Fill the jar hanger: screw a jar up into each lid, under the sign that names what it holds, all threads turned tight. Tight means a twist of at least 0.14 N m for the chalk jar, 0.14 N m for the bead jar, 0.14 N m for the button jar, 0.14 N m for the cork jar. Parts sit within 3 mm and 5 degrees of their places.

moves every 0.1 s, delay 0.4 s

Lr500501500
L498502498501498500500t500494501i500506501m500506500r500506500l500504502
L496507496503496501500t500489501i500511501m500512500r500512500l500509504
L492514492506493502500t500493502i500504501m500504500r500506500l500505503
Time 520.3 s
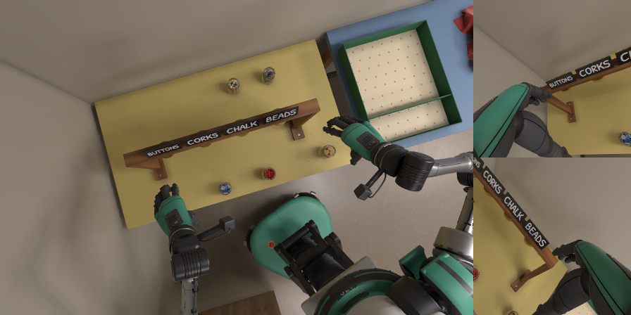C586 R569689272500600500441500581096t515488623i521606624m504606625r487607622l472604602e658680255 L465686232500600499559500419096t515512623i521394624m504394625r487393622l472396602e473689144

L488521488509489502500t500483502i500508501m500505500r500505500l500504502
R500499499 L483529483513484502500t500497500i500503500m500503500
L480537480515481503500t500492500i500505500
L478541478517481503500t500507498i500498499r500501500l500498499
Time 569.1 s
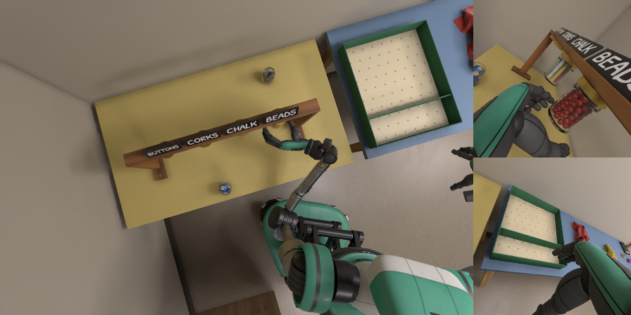C586 R672724256500600500514500599096t515488623i521606624m504606625r487607622l472604602e727721189 L535753298452518586587499549077t515498624i521407626m504407625r488406622l472406607e543784205

L519522485499528496500e462490457
L520520486500528496500e460484463
L522517486500528496500e462480467
L525516485500528498500e474482465
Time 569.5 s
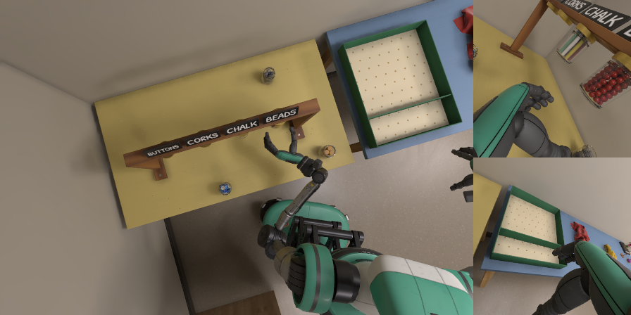C586 R672724256500600500514500599096t515488623i521606624m504606625r487607622l472604602e727721189 L540767292484521597598492518080t515501624i521405626m504406625r488405622l472405607e532788185

L527516482501528500500e489486460
L530517478502527501500e500489459
L533520475503526502500e509492461
L535522474505523504500e512494467
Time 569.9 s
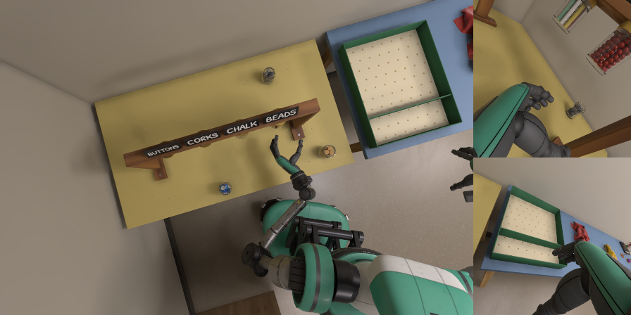C586 R672724256500600500514500599096t515488623i521606624m504606625r487607622l472604602e727721189 L551776285526521594596486477080t515501624i521405626m504406625r488405622l472405607e515782168

L534522476506519505500e520498472
L531520479506515504500
L523516484505510503500
L515511490503506502500
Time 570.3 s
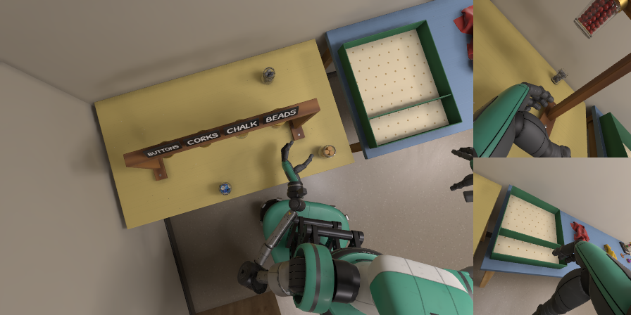C586 R672724256500600500514500599096t515488623i521606624m504606625r487607622l472604602e727721189 L565783276560519577580488441080t515501624i521405626m504406625r488405622l472405607e514777152

L507505496
L502501499500501501500
hold
hold
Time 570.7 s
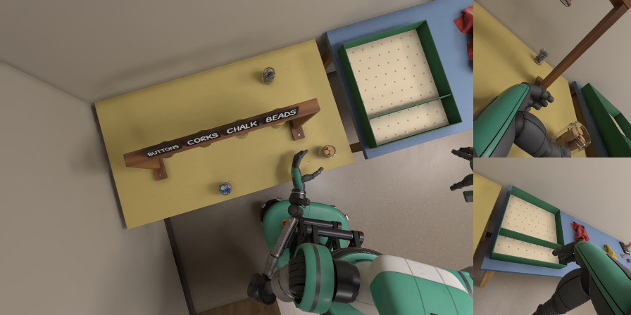C586 R672724256500600500514500599096t515488623i521606624m504606625r487607622l472604602e727721189 L579791266575517564565498424080t515501624i521405626m504406625r488405622l472405607e524777141

L500500500
hold
L503500503t500494500i500505500m500505500r500504500l500504502
L510501507
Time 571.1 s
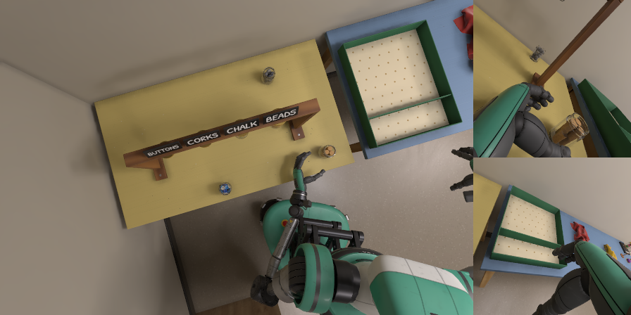C586 R672724256500600500514500599096t515488623i521606624m504606625r487607622l472604602e727721189 L581793265576518562563500422080t515501624i521405626m504406625r488405622l472405607e525777140

L518504513i500505500m500505500r500504500
L524506518t500496500i500501500m500501500r500503500
L525506519t500499500i500501500m500501500l500501500
L521506516500500500500e513512520
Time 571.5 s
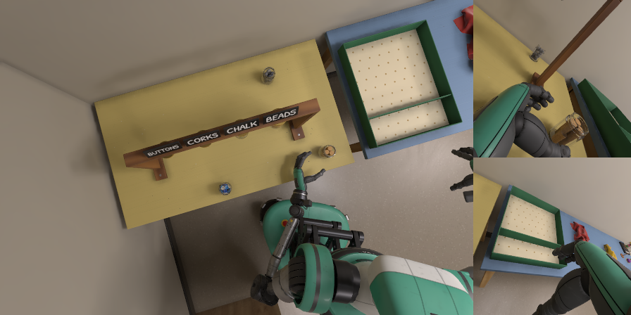C586 R672724256500600500514500599096t515488623i521606624m504606625r487607622l472604602e727721189 L582793266576518562563500422075t515498624i521408626m504408625r488407622l472407608e526778141

L515505512t500495500i500505500m500506500r500504500l500507501e510508515
L510504508t500489500i500511500m500511500r500510500l500507501e507505510
L506502504i500511500m500511500r500511500l500506500
Li500502500m500501500r499506500l500504500
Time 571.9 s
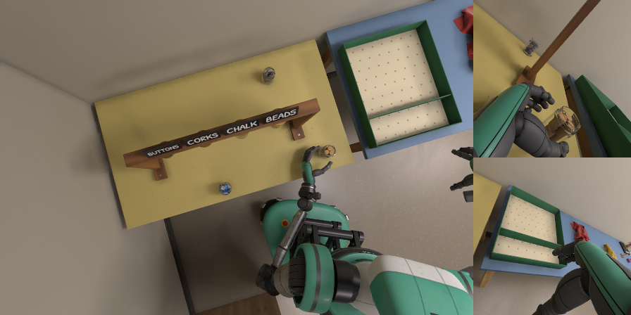C586 R672724256500600500514500599096t515488623i521606624m504606625r487607622l472604602e727721189 L591795273577518562563500422068t515494624i521411625m504411625r488410622l473409609e531783149

L500500500t501487498i499504499m500500499
Lt502477496i499508499m500502499
Lt501477496i499511499m500505499r500504499
L499498500t501476495i500516498m500509499r501505499l500502500
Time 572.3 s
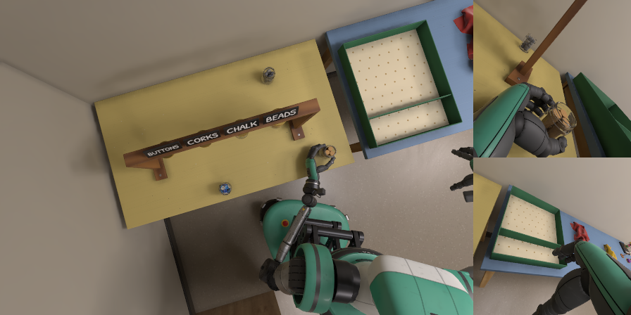C586 R672724256500600500514500599096t515488623i521606624m504606625r487607622l472604602e727721189 L595797276577517562563500422051t515486624i521420626m504420625r488420622l473417609e535786153

L499495500m500510499l500505500
L496490500t500476495
L491486500500499500500
L481482499500497500500
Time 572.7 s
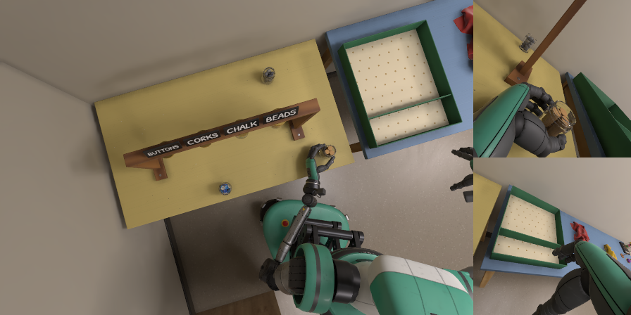C586 R672724256500600500514500599096t515488623i521606624m504606625r487607622l472604602e727721189 L595797276577518562563500422049t516483624i521419625m504419625r487420622l473419609e534786153

L470481499500496500500
L460481499501495500500e475488493
L452483499501493500500e475486489
L448484499500492500500
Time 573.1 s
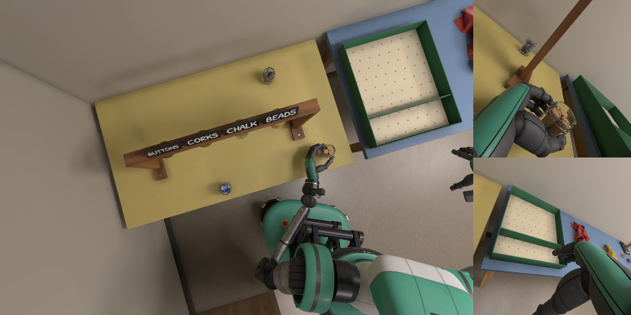C586 R672724256500600500514500599096t515488623i521606624m504606625r487607622l472604602e727721189 L592792276576518563564500423048t515483624i521420625m504420625r488421621l473423609e531785154

L447485499500492500500
L446485499501491500500e484484485
L446485499501491500500
L446486499500490500500
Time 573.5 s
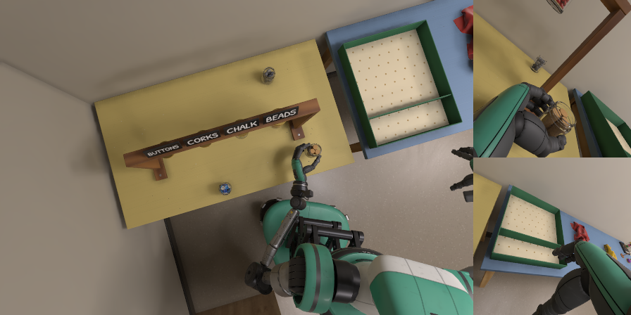C586 R672724256500600500514500599096t515488623i521606624m504606625r487607622l472604602e727721189 L574785276570518569570500429048t515483624i521420625m504420625r488421621l473423609e520780152

L446487498500490500500e491486488
L446487498500490500500e496489488
L446487498501490500500
L446488498501490500500
